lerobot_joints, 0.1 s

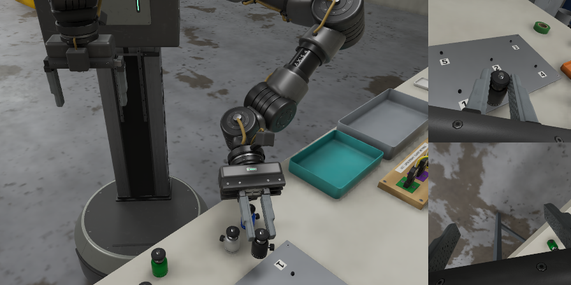R joints 136 -9 -131 103 -34 35 -157, 457 12 218, 0 0 -100, 0 100 0, 110. L joints 87 45 -126 103 13 -58 -74, 695 315 92, 93 7 -36, 7 -100 0, 23. Torso joints 691. Camera 1117 202 576, -81 6 -58, 6 100 2
{"right_j1.pos": 136.3, "right_j2.pos": -9.1, "right_j3.pos": -130.5, "right_j4.pos": 102.8, "right_j5.pos": -33.5, "right_j6.pos": 35.2, "right_j7.pos": -156.8, "right_grip.pos": 100, "left_j1.pos": 86.6, "left_j2.pos": 45.0, "left_j3.pos": -125.6, "left_j4.pos": 102.5, "left_j5.pos": 12.6, "left_j6.pos": -58.3, "left_j7.pos": -74.4, "left_grip.pos": 21, "t1.pos": 691.3}

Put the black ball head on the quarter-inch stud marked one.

{"right_j1.pos": 136.3, "right_j2.pos": -9.2, "right_j3.pos": -130.5, "right_j4.pos": 102.8, "right_j5.pos": -33.5, "right_j6.pos": 35.3, "right_j7.pos": -156.8, "right_grip.pos": 100, "left_j1.pos": 84.7, "left_j2.pos": 46.9, "left_j3.pos": -124.4, "left_j4.pos": 100.0, "left_j5.pos": 14.2, "left_j6.pos": -54.6, "left_j7.pos": -76.7, "left_grip.pos": 0, "t1.pos": 691.3}
